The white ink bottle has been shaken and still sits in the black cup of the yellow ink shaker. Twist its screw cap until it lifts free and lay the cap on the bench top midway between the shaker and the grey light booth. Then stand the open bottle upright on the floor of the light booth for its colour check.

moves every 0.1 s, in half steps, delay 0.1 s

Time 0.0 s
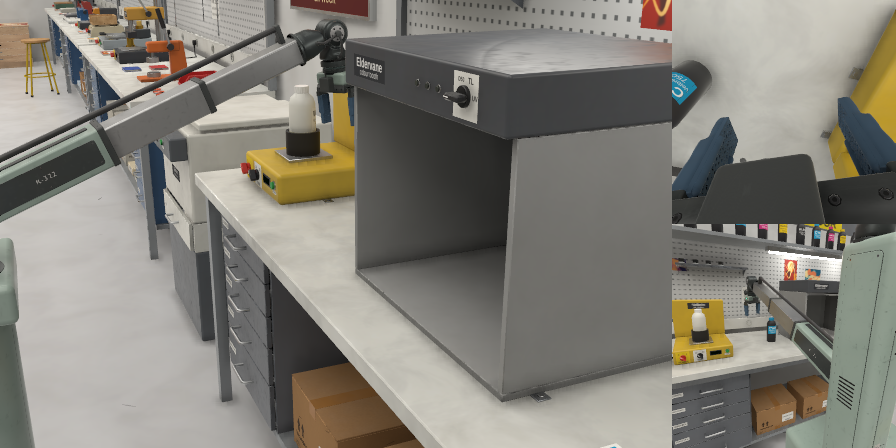C519 R503600752509600500429507570094e476552741

hold
R499498504501500497500
R497494511503500495500
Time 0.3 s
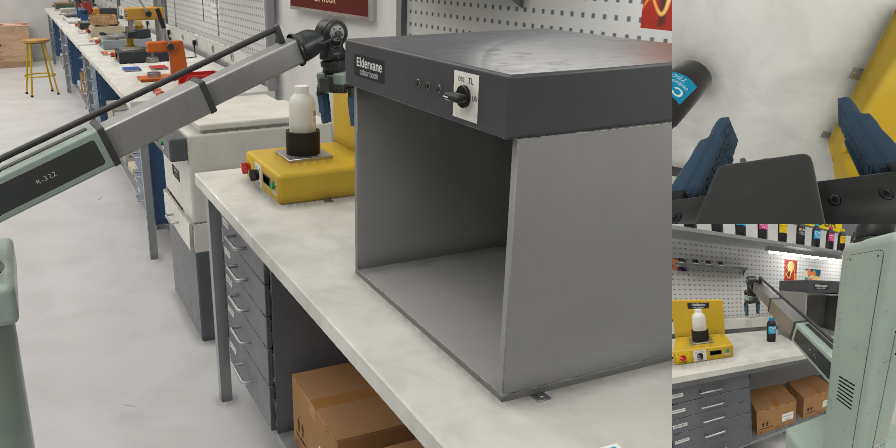C519 R503600752510600500429507570094e476552741

R493488525508498491500
R490484543512496486496
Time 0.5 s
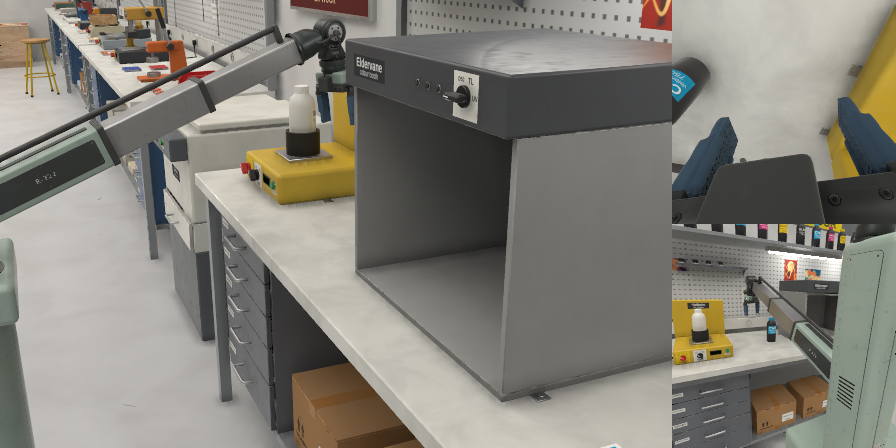C519 R502599753512599502429507570094e475551742

R482476564516496478500
R476466585521494473497
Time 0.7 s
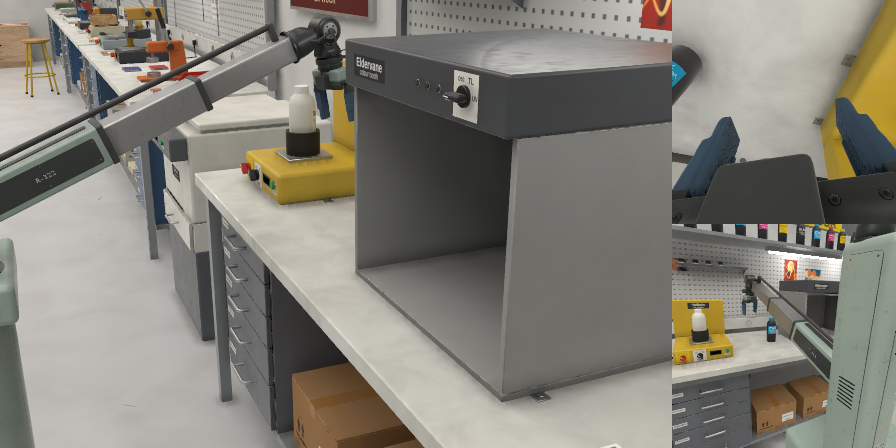C519 R501598758517598507428508569090e472550743

R473460594523494474500
R470458604522494476497
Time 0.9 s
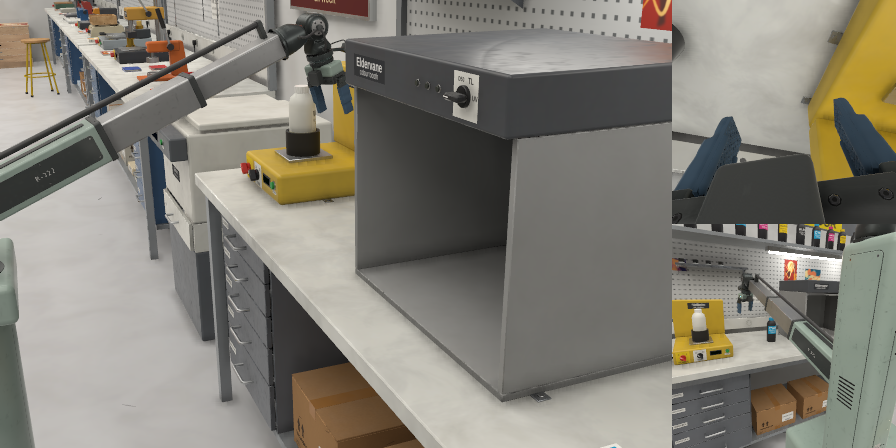C519 R499594767527595514428510568087e465549747

R465456609517494480500
R461454615514492485497
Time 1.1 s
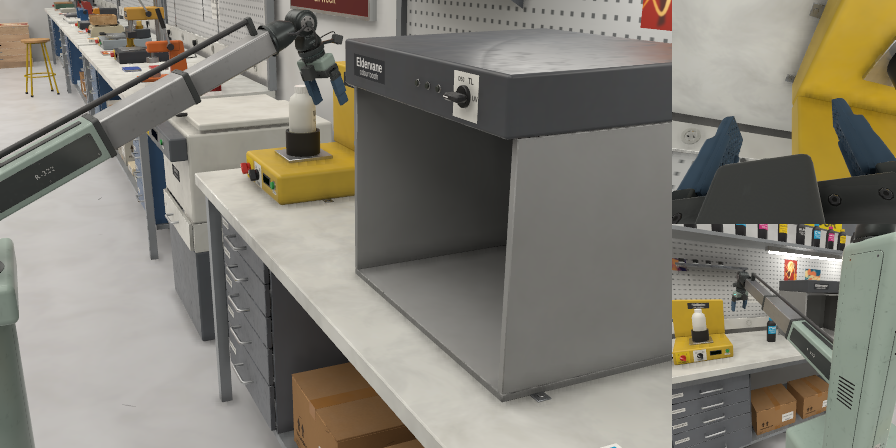C519 R495589778534592522427511568084e458547751

R462458613508492493500
R460460613504492501497
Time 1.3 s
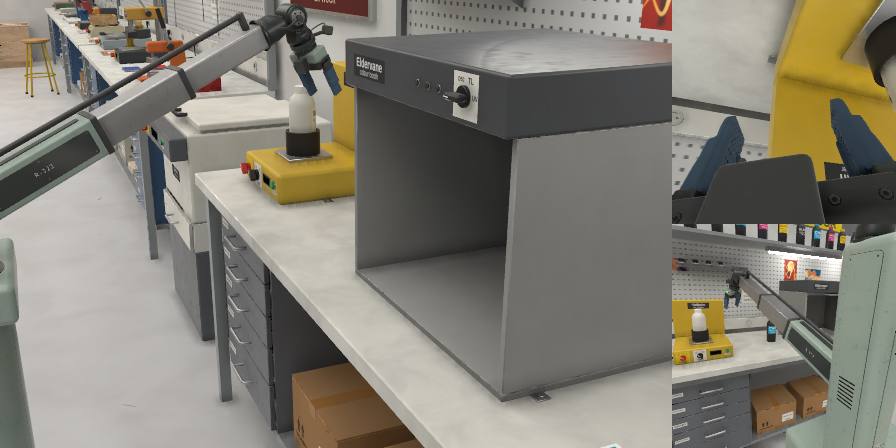C519 R491585790537589527426511566081e452544759

R461466611498494507500
R461472609493494513496
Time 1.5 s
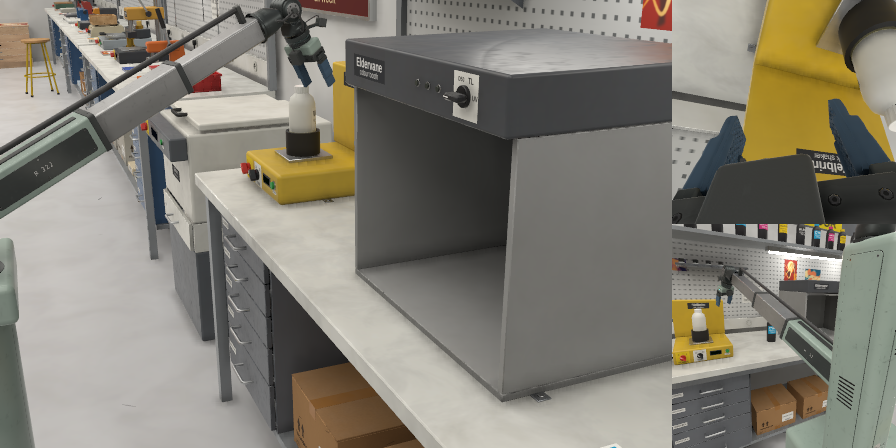C519 R487581801536589528424510564078e449541769

R461482611487492519500
R463494608483492524500
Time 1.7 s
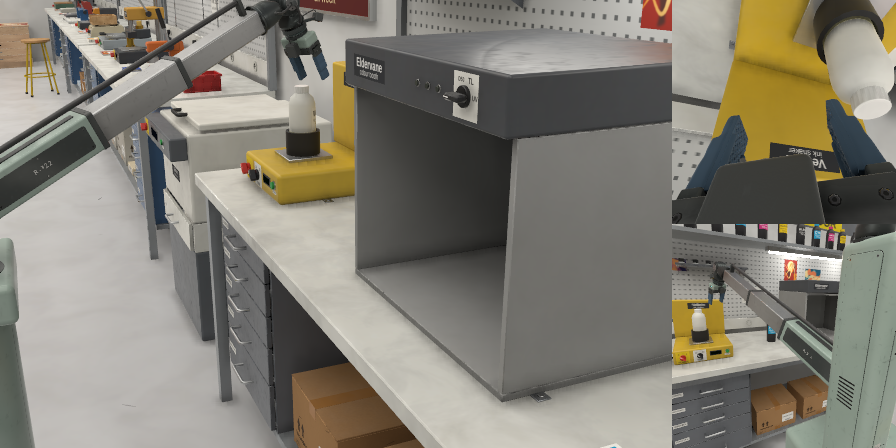C519 R483578812531592526422509562074e448537780

R467506601477494528500
R472516591474496529496
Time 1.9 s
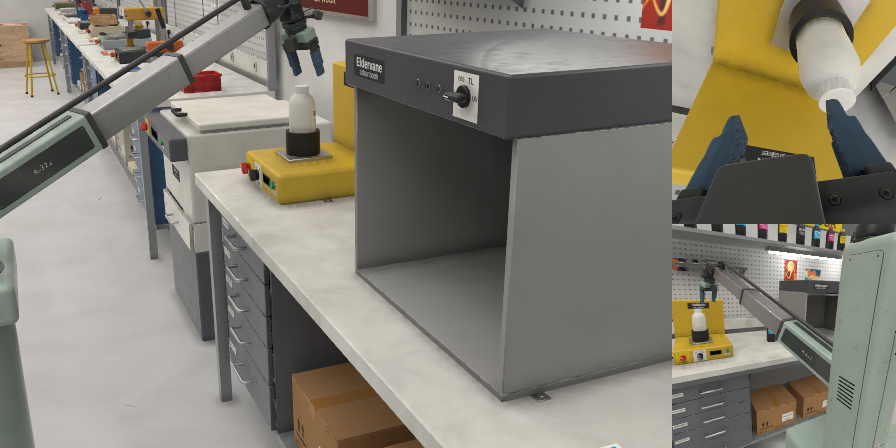C519 R479578823522596520420506560074e450533793

R480522571475496527500
R486522555478496524500
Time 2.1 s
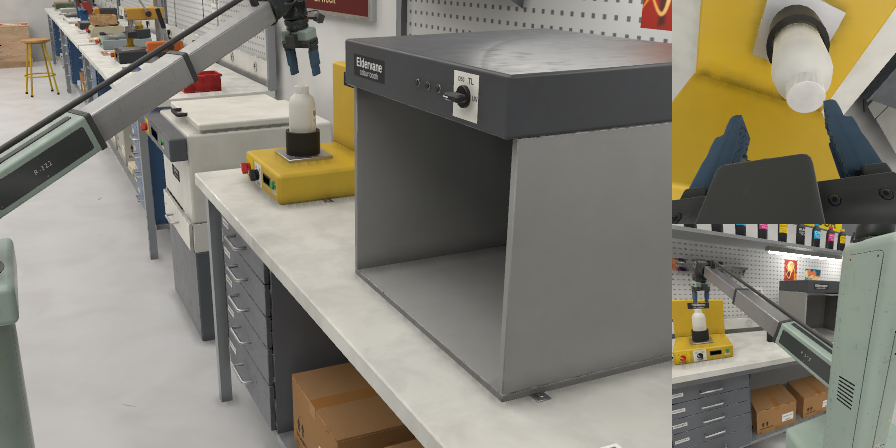C519 R477580832512599511419503558070e453532807

R489518539485496517500
R493512525489498512500
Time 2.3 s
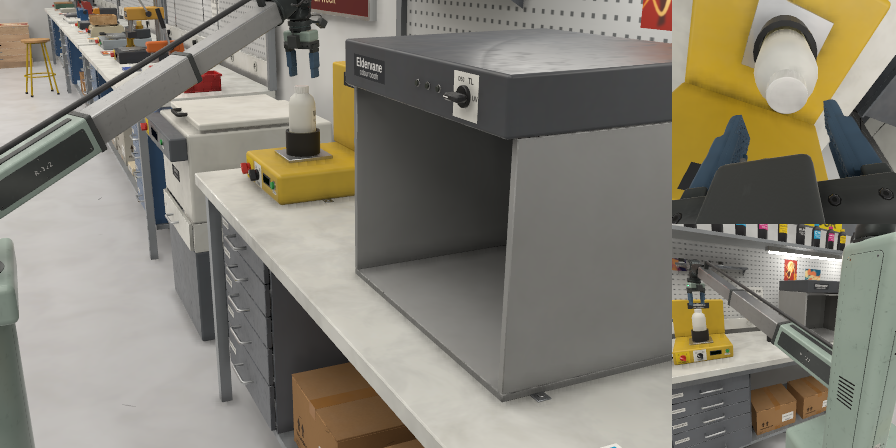C519 R475582837504600503418501557070e456533817

R497508509
hold
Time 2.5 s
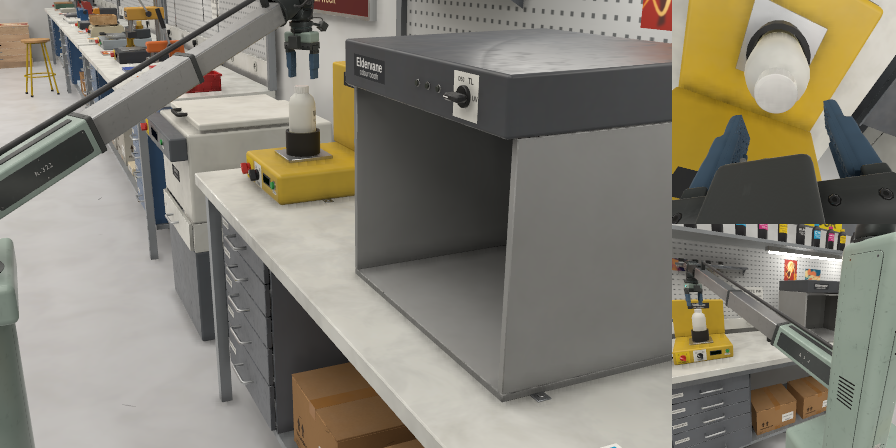C519 R475583839501600500417500556070e458534822

hold
hold
R500504494500500500497
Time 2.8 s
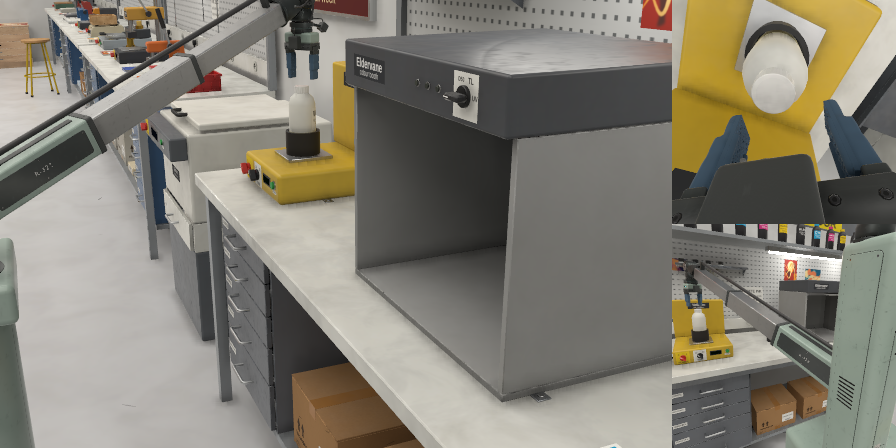C519 R475583840500600500417500556070e458535823

R498510488498500501491
R496520480
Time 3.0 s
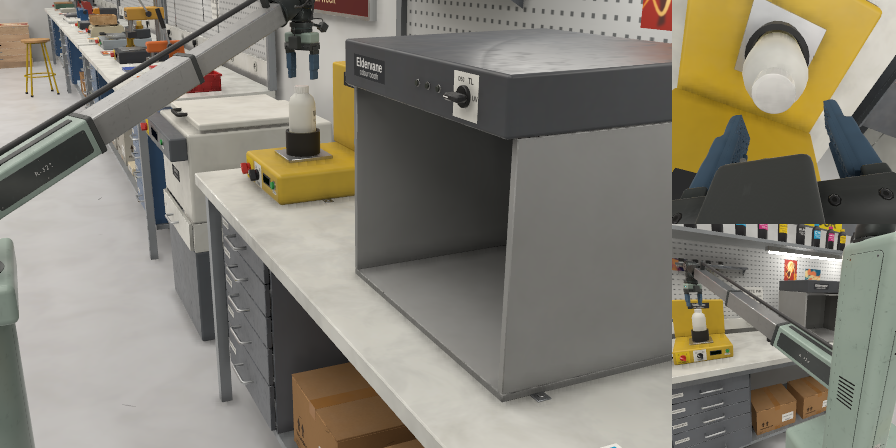C519 R475584839500600500417500556070e458535822

R495528477500502500484
R495532478
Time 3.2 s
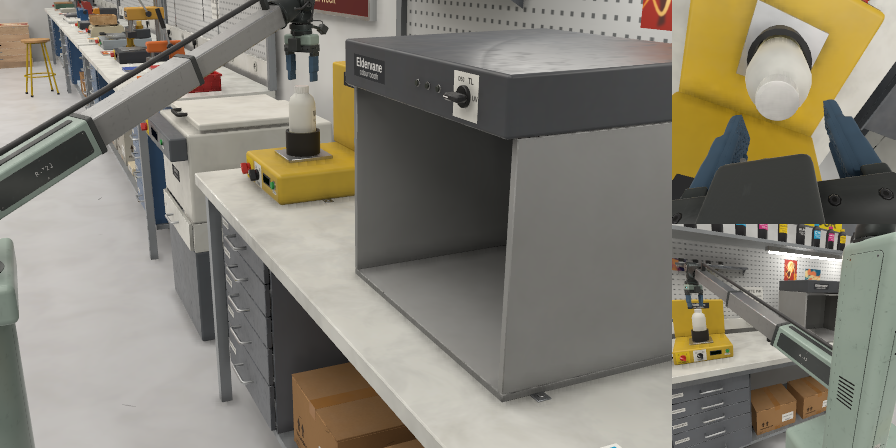C519 R474585838500600499417500556066e458537821

R496532489501502502495
R499526496
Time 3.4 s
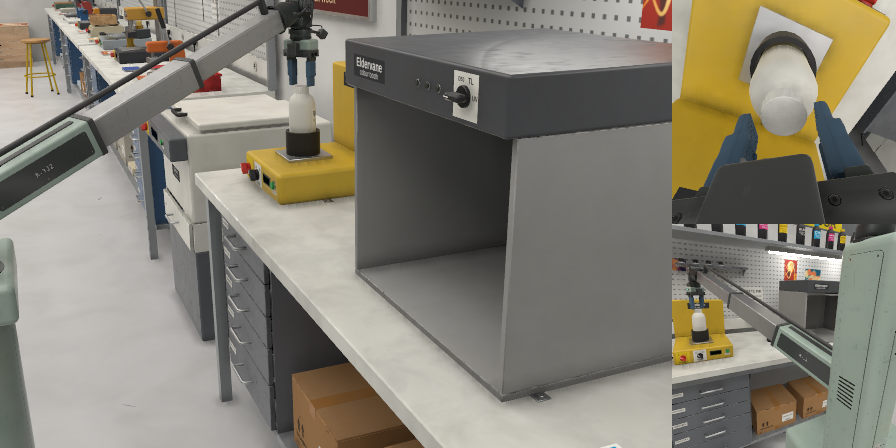C519 R474589835500600500418500557054e457540818

R499518498500500500460
R500508500500500500460
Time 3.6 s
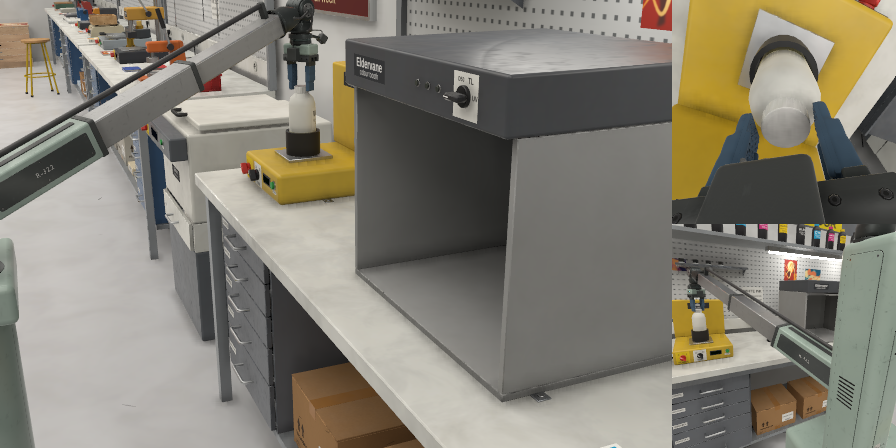C519 R474592835499600500418500557052e458543818

R500504500500500500460
R502504499500500500490
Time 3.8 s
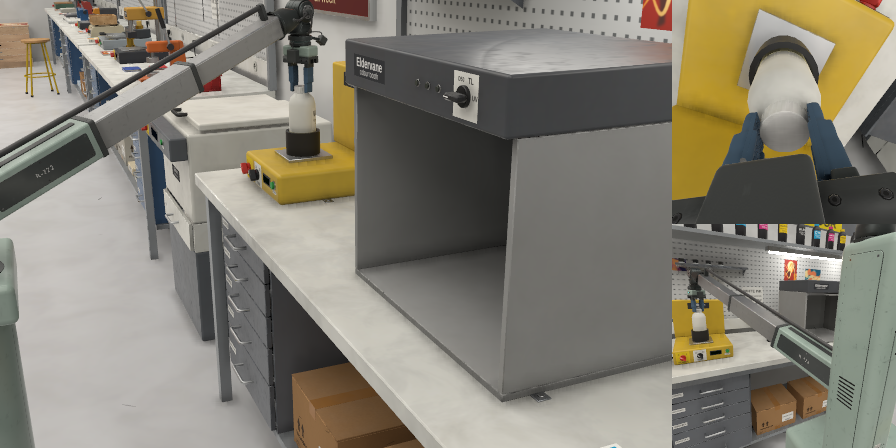C519 R473592834500600500418500557041e457543818

R501504502500500500490
R500502506495500497490
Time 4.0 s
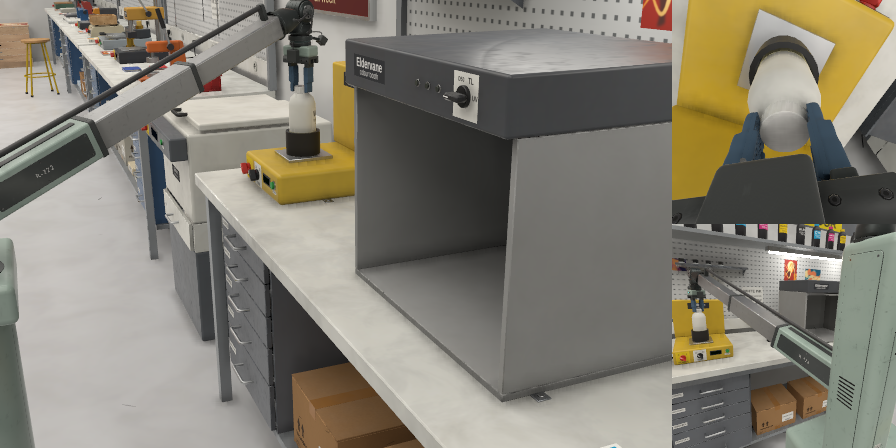C519 R473592834500600500418500557041e457543818

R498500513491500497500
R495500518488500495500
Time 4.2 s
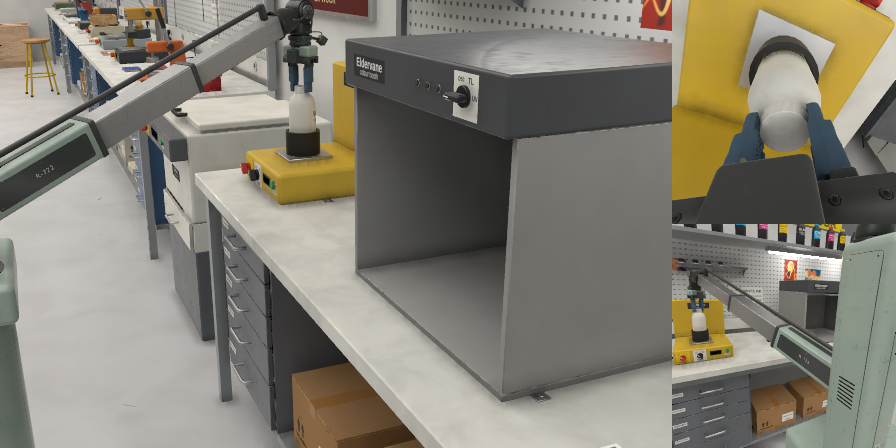C519 R473592835500600499418501557041e457543819

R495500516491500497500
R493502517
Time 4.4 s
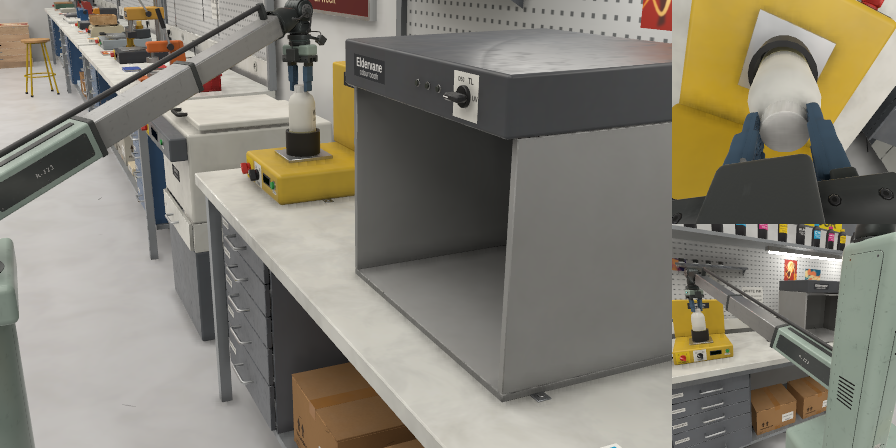C519 R473592836501600495418503557041e456543822

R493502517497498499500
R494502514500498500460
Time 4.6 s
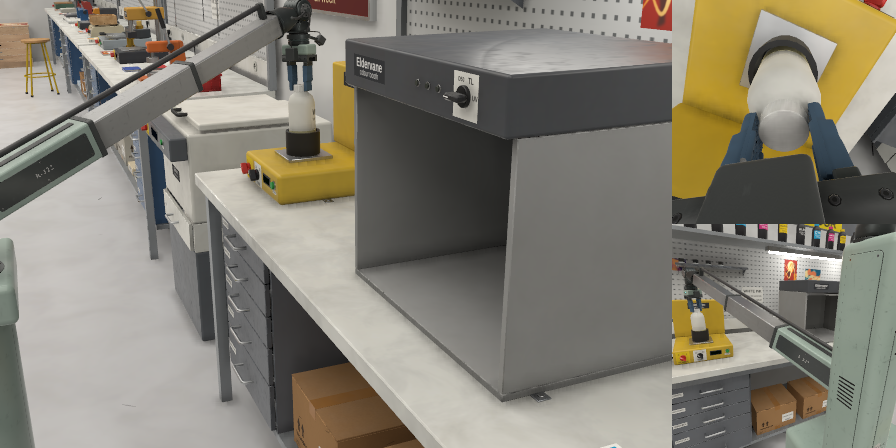C519 R473592838502600493418506557046e456543825

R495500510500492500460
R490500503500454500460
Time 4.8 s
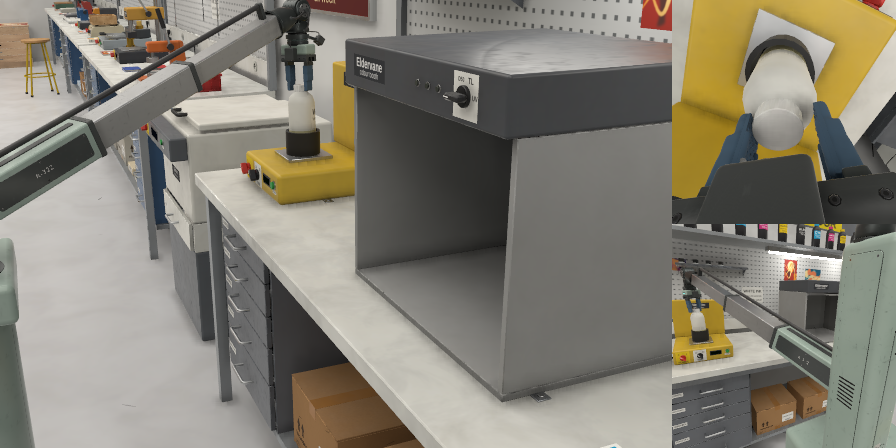C519 R472592839502600492418506557054e455543826

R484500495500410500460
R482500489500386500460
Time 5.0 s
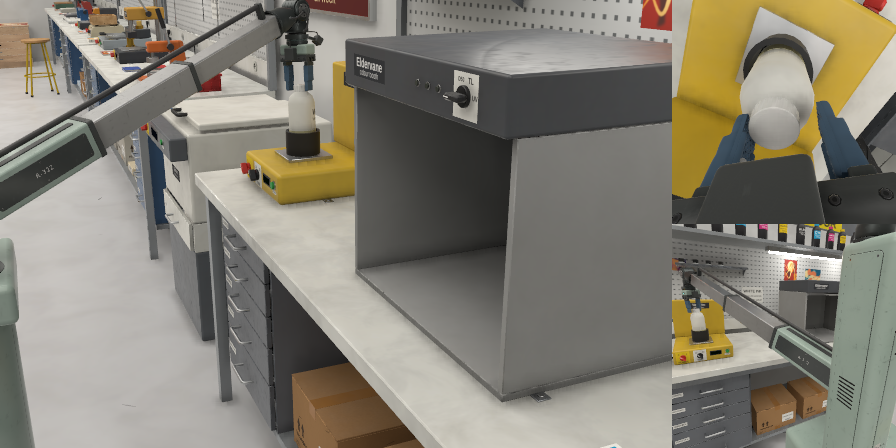C519 R472592839503600492412506547059e454543826

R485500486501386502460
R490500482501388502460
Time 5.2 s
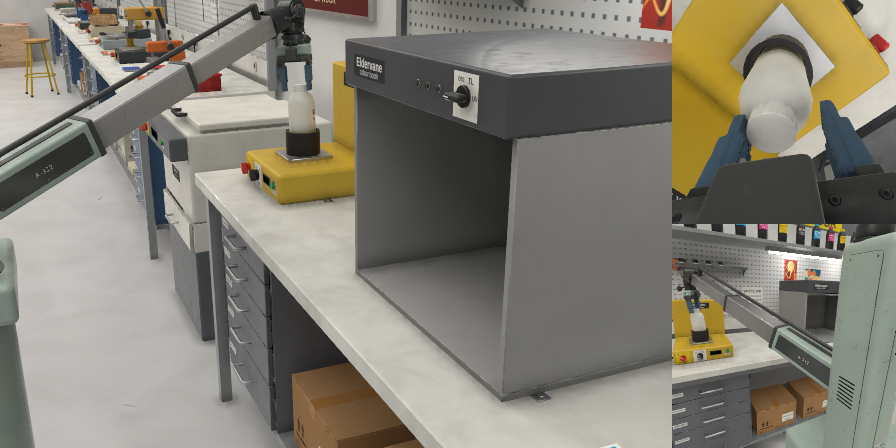C519 R470592838506600494401507509065e451543824

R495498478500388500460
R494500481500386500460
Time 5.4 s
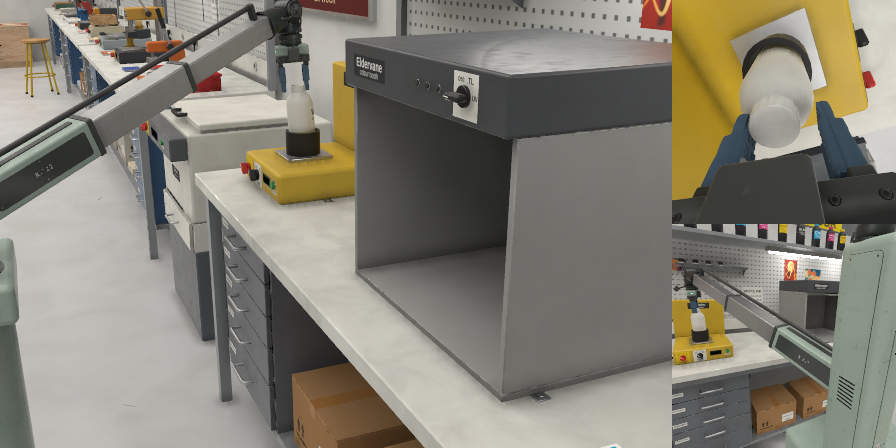C519 R469592836508600497405506470053e449543821

R488500487496386501460
R483502493495400504490
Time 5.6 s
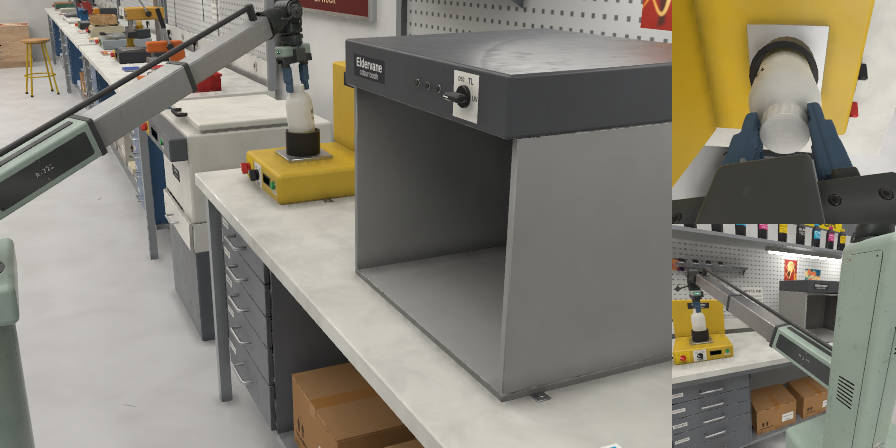C519 R471592834510600500423508436042e449543817

R484502495495438504490
R484502495497476503490
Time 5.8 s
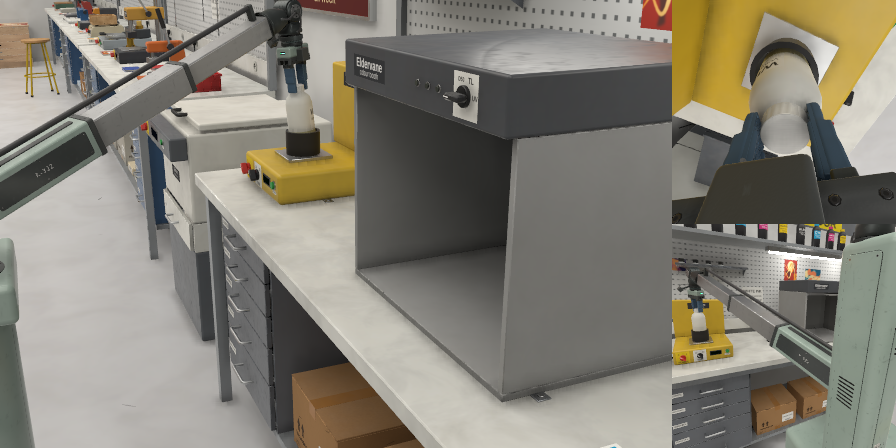C519 R471592834510599502450507414041e449543815

hold
hold
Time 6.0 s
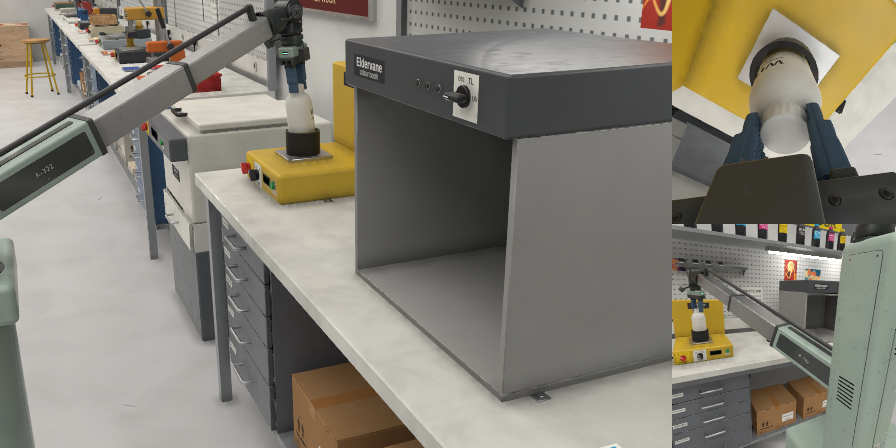C519 R471592834510600503458506409041e449543815

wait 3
R495502497497496505500
R506504498498504507500
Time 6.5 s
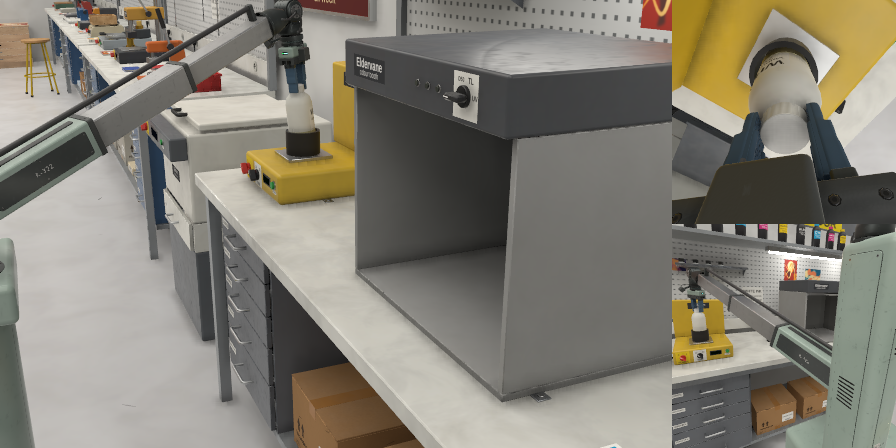C519 R471592834510600502458506409041e449543815

R512504498499544511500
R511504501500588513500
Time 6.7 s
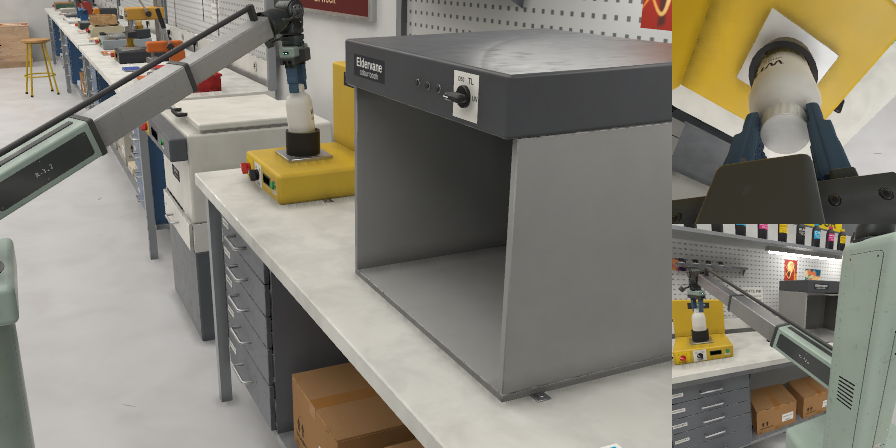C519 R472592834508600502458505409041e451543816

R507504502500614508500
R501502504501618502500
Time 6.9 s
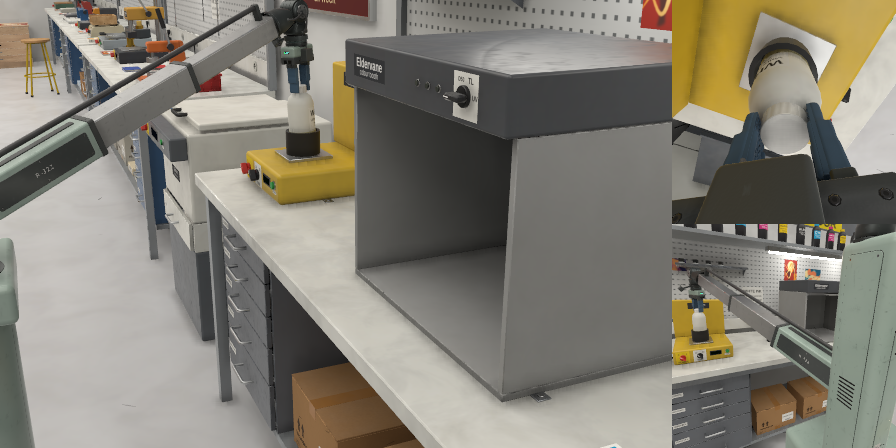C519 R473592834504600500435503424041e454543817

R499502503500614500500
R497502503500614500500
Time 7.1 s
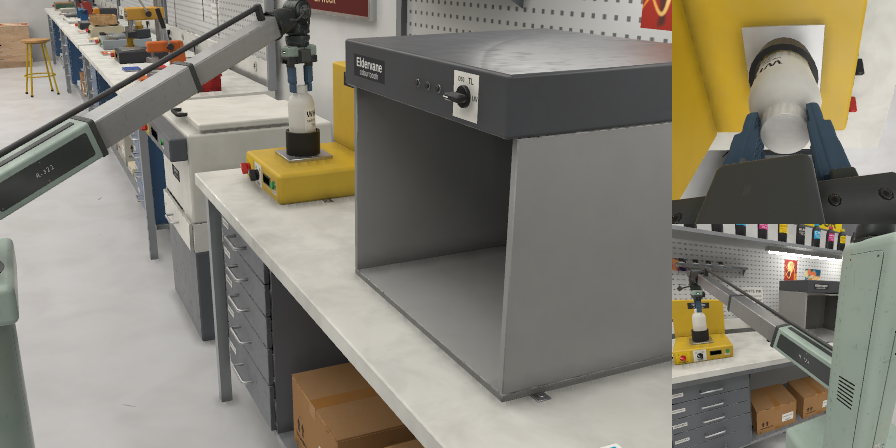C519 R473592834503600499409502458041e455543818

R499502503500614500500
R501500504499616498500
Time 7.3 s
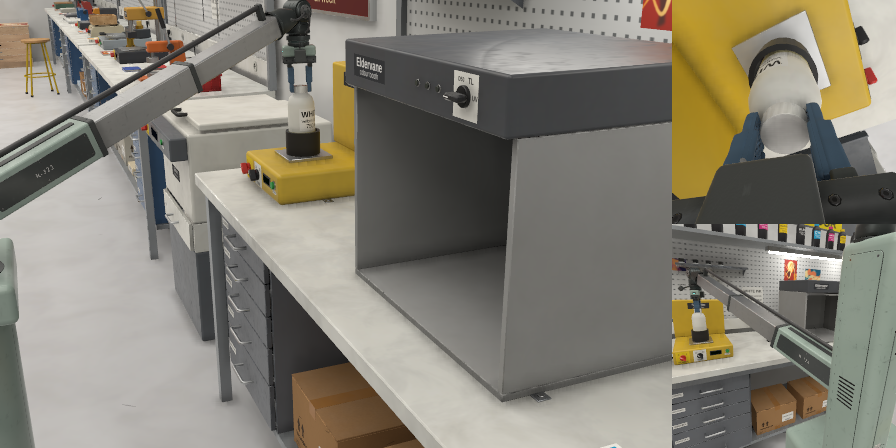C519 R473592834502600498400501495041e456543818

R500500508497596499500
R499498517492556496500
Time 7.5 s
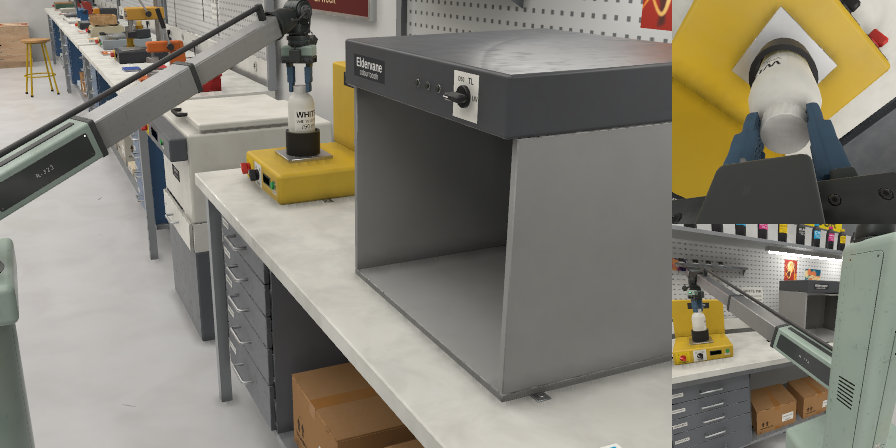C519 R473592835501600498406502535041e456543819

R496498522490518495500
R495500525
